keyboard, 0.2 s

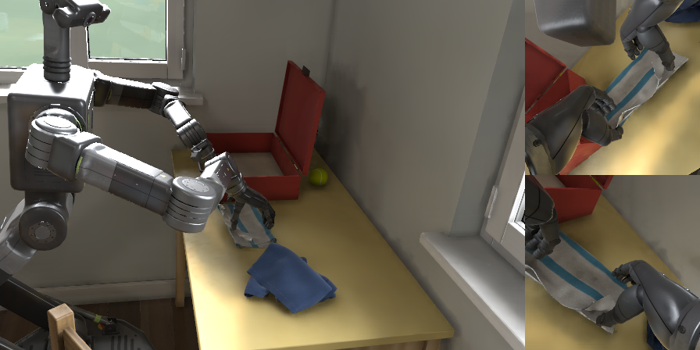R 25 776 1305, -1 100 0, 92 1 40, 86, tips 15 -3 125, 21 99 126, 4 97 125, -12 96 122, -28 96 106. L -70 762 1433, -5 100 0, -100 -5 -8, 36, tips 15 -22 124, 21 -73 125, 4 -74 125, -13 -74 122, -28 -77 110. Base. Camera 818, 3 43 90, 100 -8 0

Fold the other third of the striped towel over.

R> d3 r1 s1 q3 x12 thumb 0 5 0 index 0 -7 0 middle 0 -3 0 ring 0 -4 0 little 0 -6 2 L> d6 w2 x1 index 0 1 0 middle 0 2 0 ring 0 1 0 little 0 1 0
